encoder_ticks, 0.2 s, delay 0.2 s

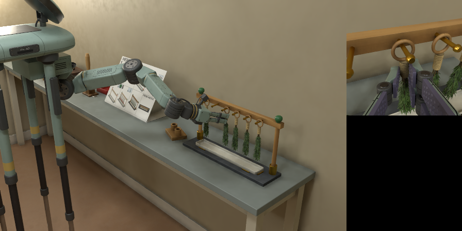R joints 42 106 110 68 139 83 -99, 619 -684 202, 90 -30 -33, -33 -94 -3, 13. Torso joints 618. Base. Camera -600 -1713 892, 61 68 -40, 74 -67 1
2529,3254,3303,2827,3631,2996,925,13,618,0,0,2048

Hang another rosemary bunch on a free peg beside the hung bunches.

2528,3255,3303,2831,3631,2997,923,30,619,0,0,2048
